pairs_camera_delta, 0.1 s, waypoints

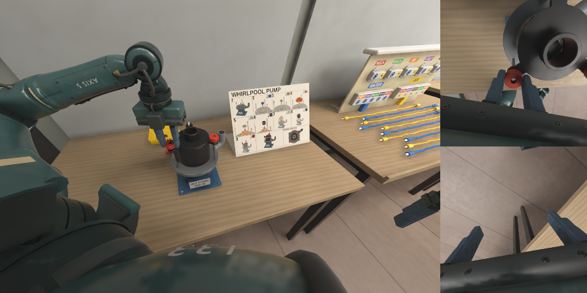R 414 165 269, 0 75 66, -88 -32 36, 110. L -146 -11 427, 0 75 66, 100 2 -2, 28. Base. Head 29 41. Camera 507, 0 -75 -66

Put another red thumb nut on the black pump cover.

R: position x=+0 y=-1 z=+0 | L: position x=+0 y=+1 z=+1 rotation rx=+0.1 ry=+30.3 rz=+26.7 grip=-13 | base forward=+0 left=+0 turn_left=+0.0 | head pan=-0.3 tilt=+0.0
